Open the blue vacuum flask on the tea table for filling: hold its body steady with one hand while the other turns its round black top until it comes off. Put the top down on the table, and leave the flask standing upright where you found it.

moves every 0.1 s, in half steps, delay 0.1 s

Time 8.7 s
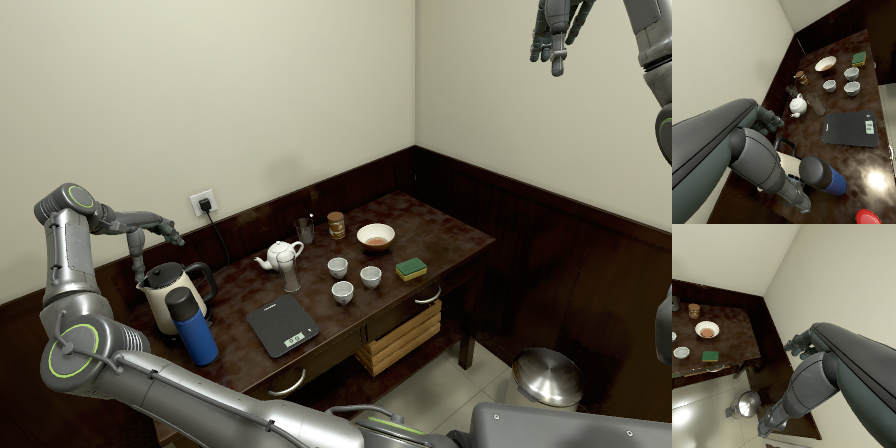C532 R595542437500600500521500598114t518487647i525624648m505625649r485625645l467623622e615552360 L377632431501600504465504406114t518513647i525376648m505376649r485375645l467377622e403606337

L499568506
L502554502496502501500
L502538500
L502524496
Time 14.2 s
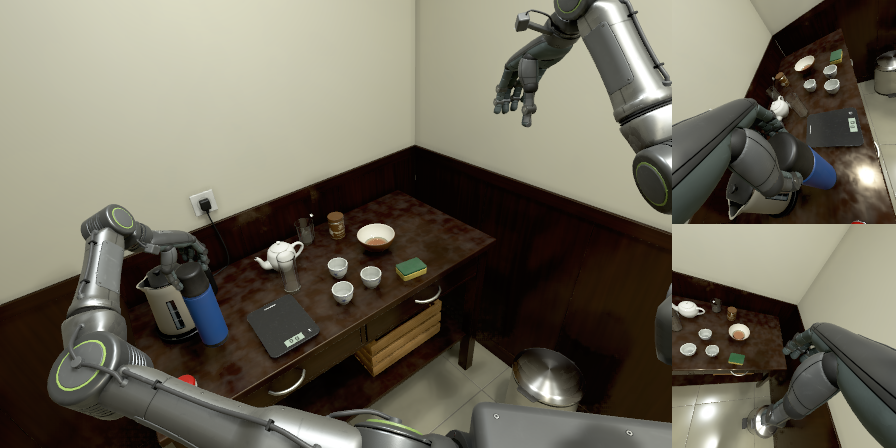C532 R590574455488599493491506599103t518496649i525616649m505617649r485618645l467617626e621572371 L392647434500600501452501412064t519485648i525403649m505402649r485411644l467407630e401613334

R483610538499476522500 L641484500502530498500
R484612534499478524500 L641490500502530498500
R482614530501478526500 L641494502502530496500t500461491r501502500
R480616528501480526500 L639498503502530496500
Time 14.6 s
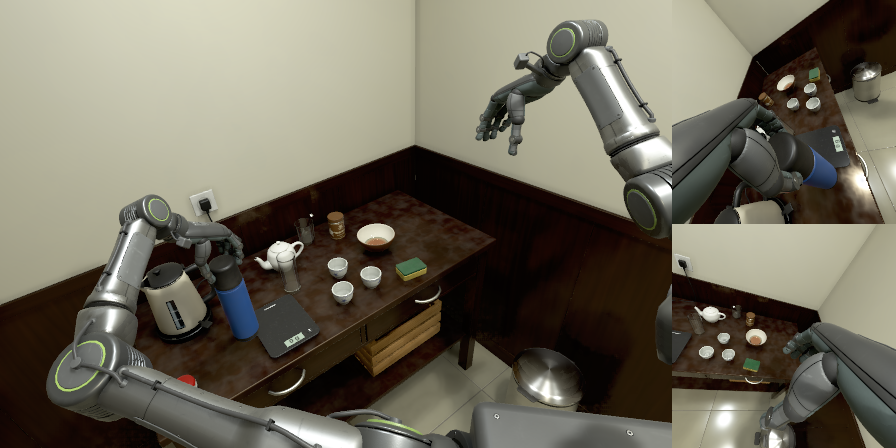C532 R586592462477597489476505597105t518494648i525617649m505617649r485618645l467617626e625586375 L415645434500600502438501422064t519485648i525403649m505402649r485411644l467407630e401613334

R481616524502480529500 L638500505502532496500
R481616522502482531500 L640500508502532498500
R484618518502484532500 L640500508502532498500
R484618514502486534500 L640500506502532498500
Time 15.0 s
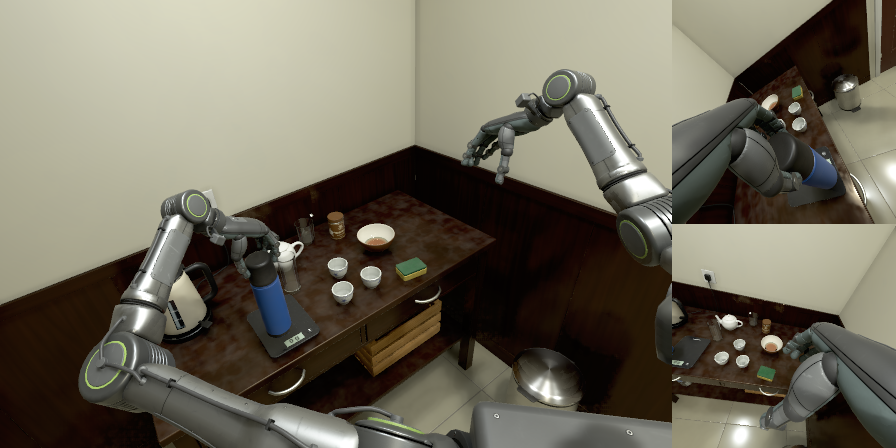C532 R581612467463592487464499593105t518494648i525617649m505617649r485618645l467617626e629603378 L438646436501600502424502435064t518485648i525403649m505402649r485410645l467407630e404621341

R485618510503488537500 L638500505502532498500
R485620506503492539500 L638500505502532496500
R488620502503494541500 L638500505502530496500
R492620501503498541500 L638500505502530498500
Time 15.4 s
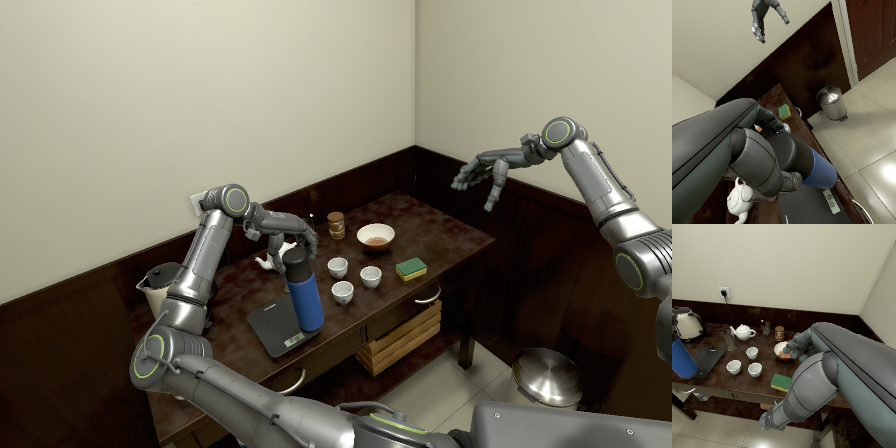C532 R578632469446583485459490591105t518494648i525617649m505617649r485618645l467617626e632622378 L461647438503600503414504450064t518485648i525403649m505402649r485410645l467407630e413632354

R498616498505500543500 L638500505502532498500
R503614494503504543500 L638500505504532499500
R507612491503508543500 L636506507504532499500
R507610489503512541500 L634512509502530498500
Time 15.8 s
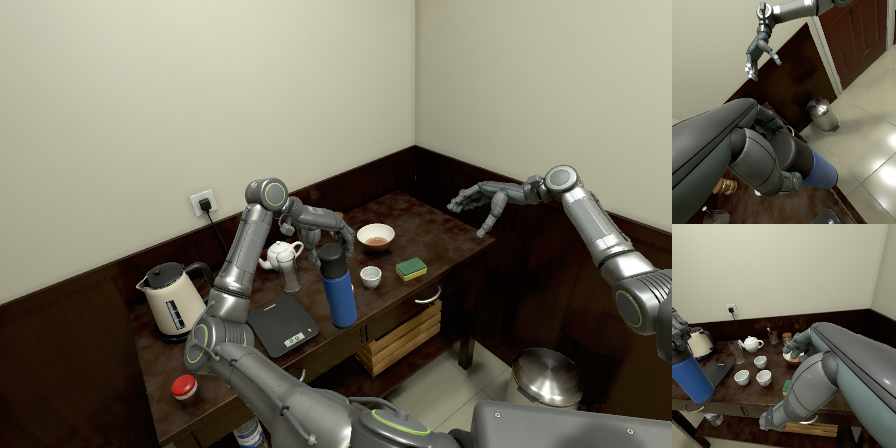C532 R576651470428568486463479590105t518494648i525617649m505617649r485618645l467617626e635642374 L484648440504600504406505466064t518485648i525403649m505402649r485410645l467407630e427643369

R512608485501514538500 L629524512502530498500
R518606484499516538500 L625536514502528498500
R524604483499520538500 L621550517502528498500
R529606481497522536500 L619560517502526498500
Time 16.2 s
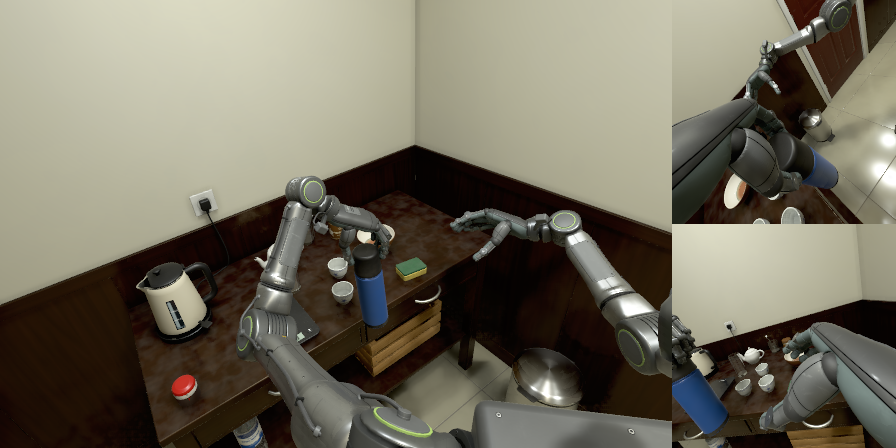C532 R577669469414550493476471593105t518494648i525617649m505617649r485618645l467617626e637662367 L505653442505600504402506483064t518485648i525403649m505402649r485410645l467407630e446652381

R531606478498524534500 L617564519502526498500
R535604476496526534500 L617566519504526499500
R540604473494528531500 L614566521504528499500
R544604471492530529500 L614566521504528499500
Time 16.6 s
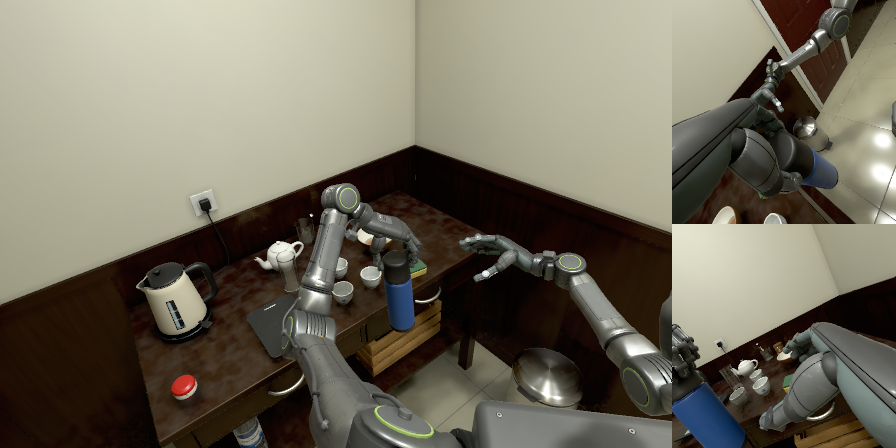C532 R582686467405531505495470595105t518494648i525617649m505617649r485618645l467617626e638678356 L525665446506600504400506498064t518485648i525403649m505402649r485410645l467407630e466662387

R546606468491530527500 L614568521502526498500
R547606464489530525500 L615566519502526498500
R547604460489530525500 L615566519502526498500
R545600459489530521500 L615566519504526499500
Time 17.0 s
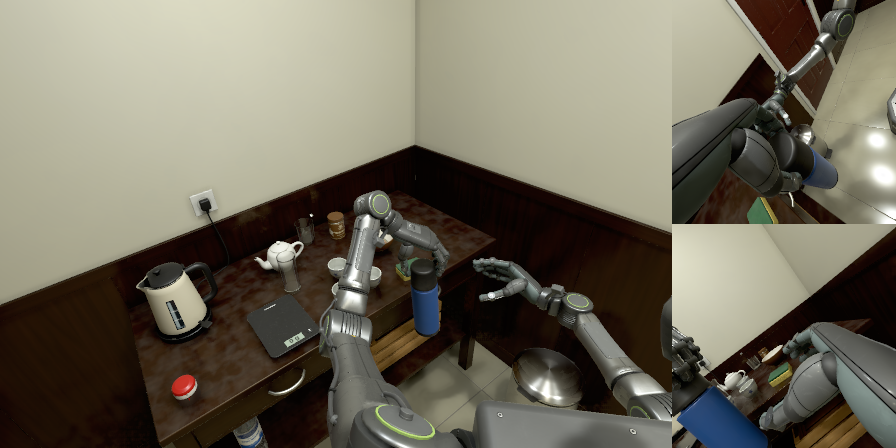C532 R591706462404516523519477596105t518494648i525617649m505617649r485618645l467617626e637695341 L546679451508600503402507516064t518485648i525403649m505402649r485410645l467407630e491667390

R541588461490528519500 L614566521504526499500
R537574466490522515500 L614566521504526499500
R526552473493516509500 L610564520504526499500
R516534482495510505500 L606562520504524499500
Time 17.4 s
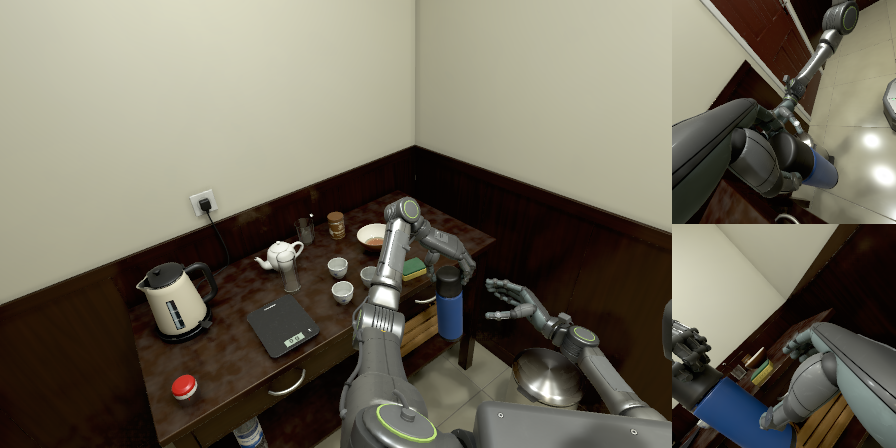C532 R597718458407509535533485593105t518494648i525617649m505617649r485618645l467617626e636702333 L563689454509600503405508529064t518485648i525403649m505402649r485410645l467407630e505666391

R507516489 L595556516504522499500
R503504492498502502500 L583546515504520499500
L567536511504516499500
L549524508504512499500
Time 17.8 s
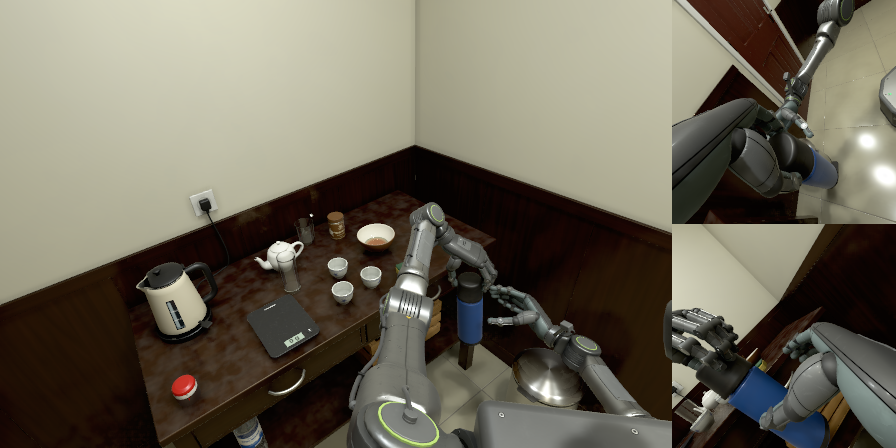C532 R599722456408508538536487592105t518494648i525617649m505617649r485618645l467617626e635704330 L579700458510600503410508542064t518485648i525403649m505402649r485410645l467407630e521658394

L530514502
hold
hold
L499494496
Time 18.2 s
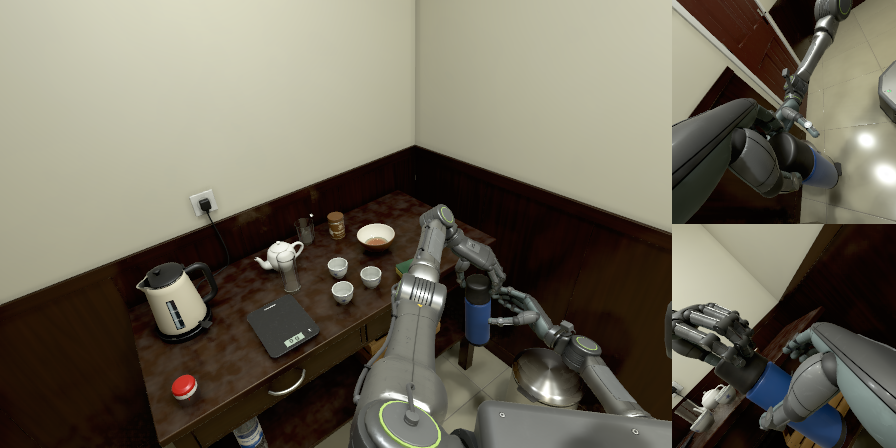C532 R599722456408508538536487592105t518494648i525617649m505617649r485618645l467617626e635704330 L585703459510599504411507546064t518485648i525403649m505402649r485410645l467407630e528651395

L499494496500500500500
hold
hold
hold
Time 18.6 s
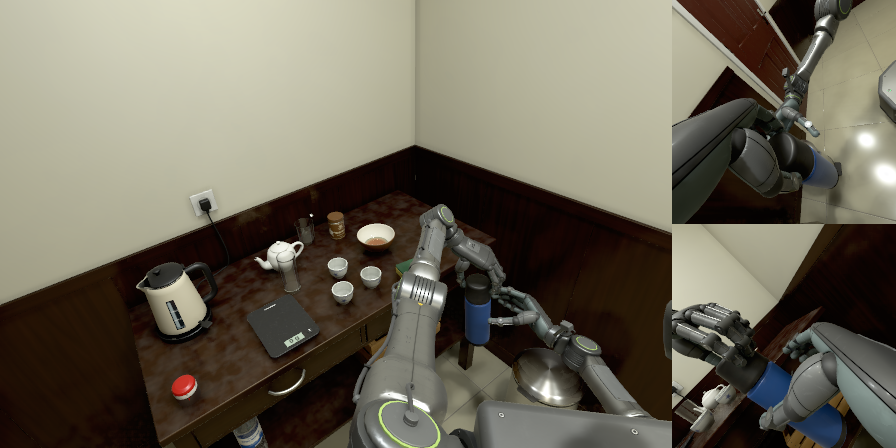C532 R599722456408508538536487592105t518494648i525617649m505617649r485618645l467617626e635704330 L585703459510599503411507546064t518485648i525403649m505402649r485410645l467407630e528649396

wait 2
L497494494
R498492498 L495492493
hold
L495494491
R499496496 L497494492
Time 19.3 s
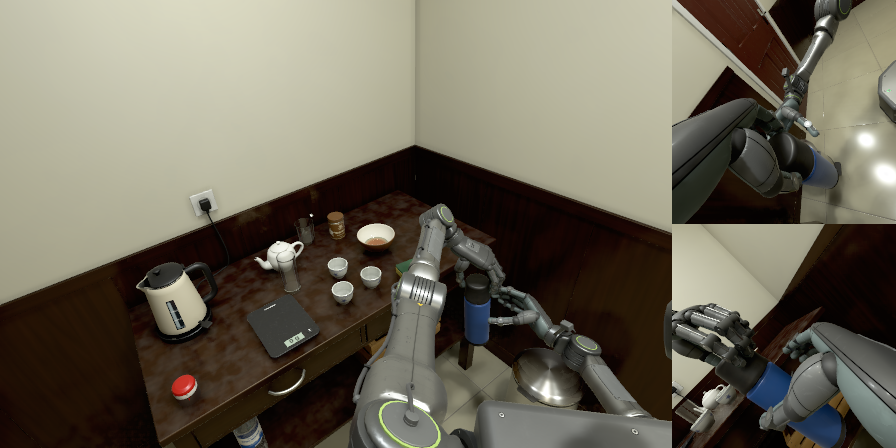C532 R599721456408508538536487592105t518494648i525617649m505617649r485618645l467617626e635704330 L584703459510599503411507546064t518485648i525403649m505402649r485410645l467407630e528650396

Lt502461491i499523497m501516497r500504499
hold
Rt500501500m500499500r500499500l500499501
R494498499t500505500i500496500m500496500r500496500l500496502
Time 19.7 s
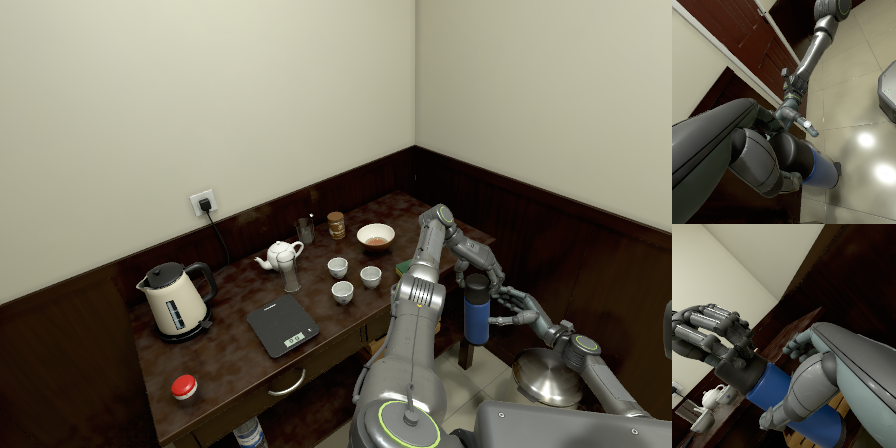C532 R598721456408508538536487592105t518494648i525617649m505617649r485618645l467617626e635704330 L584703459510599503411507546064t518485648i525403649m505402649r485410645l467407630e528651395

R484498502t500508500i500493500m500492500r500492500l500493503
R467500508t500510500i500490500m500490500r500490500l500492503
R448504516t500510500i500490500m500489500r500489500l500491502
R431508521t500511500i500490500m500489500r500490500l500490501
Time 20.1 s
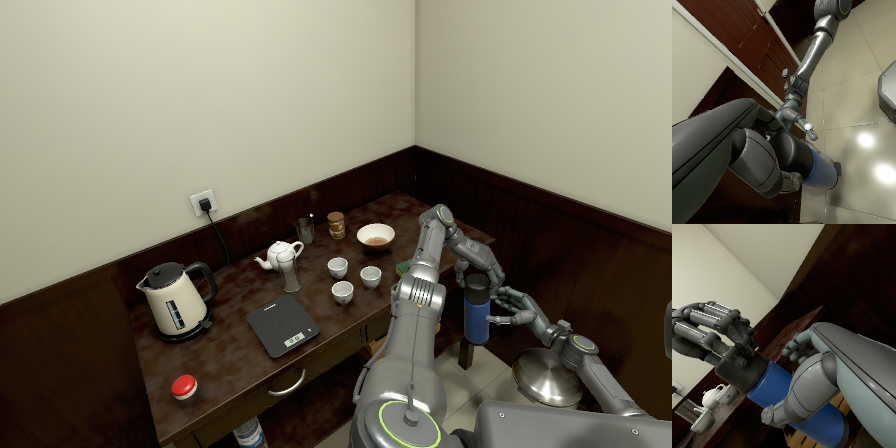C532 R596722457408508537536487592090t518502648i525610649m505610649r485610645l467610629e634704331 L584703459510599503411507546064t518485648i525403649m505402649r485410645l467407630e528651395

R420508526t500511500i500490500m500489500r500490500l500490500
R422506524t500511500i500489500m500489500r500489500l500490500
R433502522t500497500i500494500m500498500r500489500l500490500
R452500516t500507500i500498500m500500499r500498500l500501500
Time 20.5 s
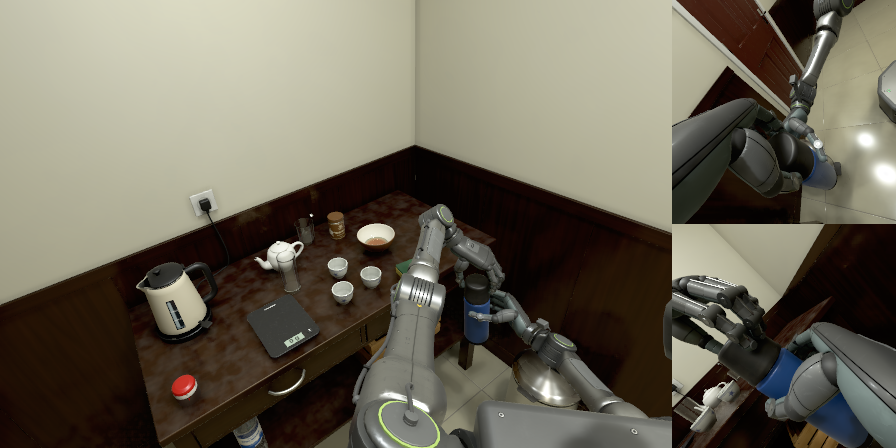C532 R584724462408507537536487592064t518514648i525597649m505596649r485597645l467596630e627698338 L584703459510599504411507546064t518485648i525403649m505402649r485410645l467407630e528651395

R469498508t501525496i500488498m500493498r500499500l500501500
R484496502t503541491i500481497m500488498r500498500l501500500
Rt503534491i500482497m500489499
Rt502529491i499483496m500489498r500496500l500495501
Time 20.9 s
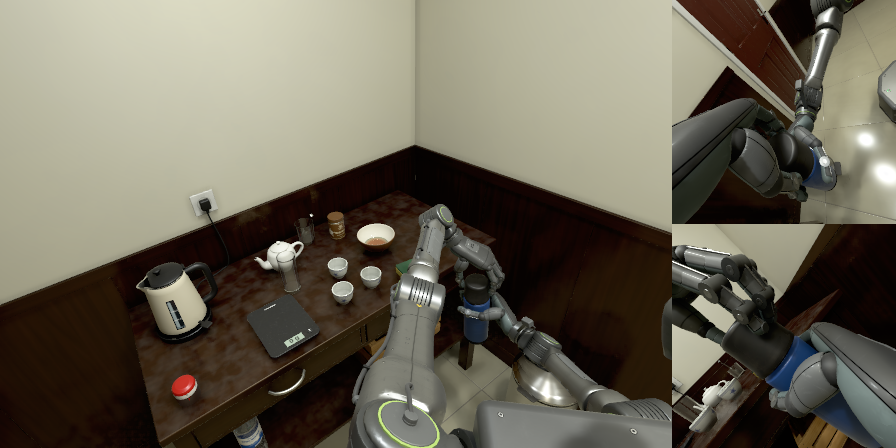C532 R577724464408508538536487592039t519530646i525586648m505588647r485592645l467596630e624694343 L584703459510599504411507545064t518485648i525403649m505402649r485411644l467407630e528651395

Rt501526493m500492499r500494500l500494501 Lr500502500
R501494496i499485497r500494500
Ri500486498
hold
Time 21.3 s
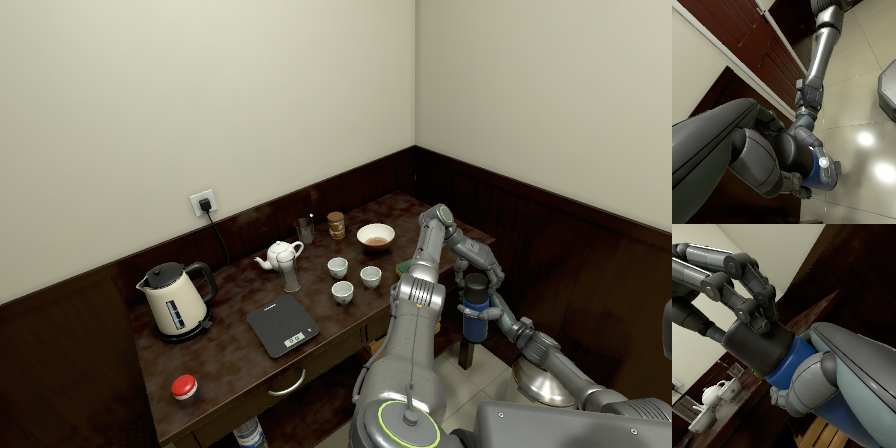C532 R577724465408508538537487592030t519532645i524583647m505577646r485585645l467595630e624693343 L584703459509599504411507545064t518485648i525404649m505402649r485410645l467407630e527651395

hold
hold
L501496492498490498500
L501496490496476498500
L501496490496462498500
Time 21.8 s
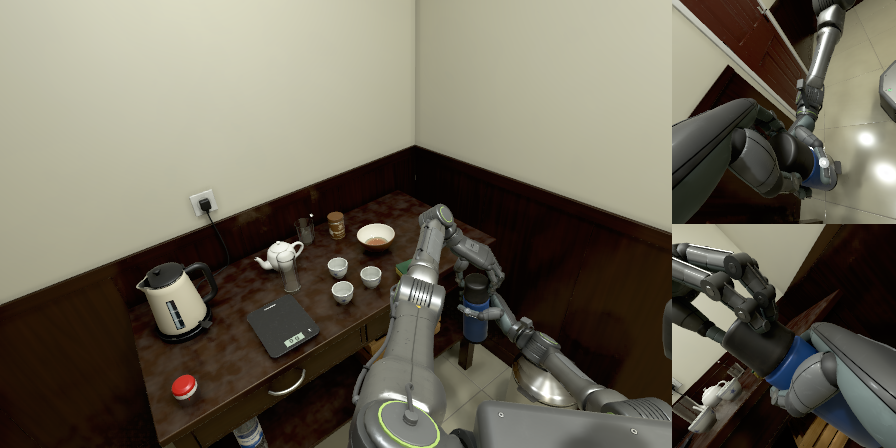C532 R577724465408508538537487592031t519532646i525584647m505577646r485583645l467595630e624693343 L584703459509599504410507543064t517485648i525404649m505402649r485410645l467407630e527651395

L501494492494452497500t506460490
L503494492494442497500t509460491m500516496r501505499
L503494494493432495500t514459491i497520496
L502494496493420495500t519459491
